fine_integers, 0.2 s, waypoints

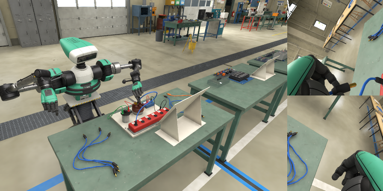R 467 -325 325, 1 1 -100, 99 -14 1, 14, tips 15 26 124, 15 68 125, 7 43 74, -10 40 66, -22 39 60. L 530 220 247, 55 3 -84, -58 74 -35, 3, tips 16 -34 124, 16 -60 125, 7 -44 63, -10 -43 56, -22 -42 50. Base. Camera 1425 -497 917, -67 57 -48, 63 77 4
46690,-32491,32530,-23672,-20569,-246,1439,1506,2618,12394,1519,6766,12539,670,4347,7392,-1008,4047,6623,-2155,3891,5966,52996,22008,24664,-9488,23971,-2434,261,1620,-3444,12423,1555,-5964,12510,659,-4446,6296,-1013,-4340,5552,-2204,-4223,5044,0,0,0

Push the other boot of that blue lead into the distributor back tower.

46695,-32507,32539,-23684,-20572,-241,1470,1519,2613,12396,1448,6729,12565,666,4356,7410,-1017,4031,6581,-2132,3892,5971,50548,24814,24407,-6677,24105,-2239,0,1817,-5533,11619,1880,-3973,11716,649,-4446,6284,-1026,-4368,5538,-2146,-4174,5090,1,-5,0
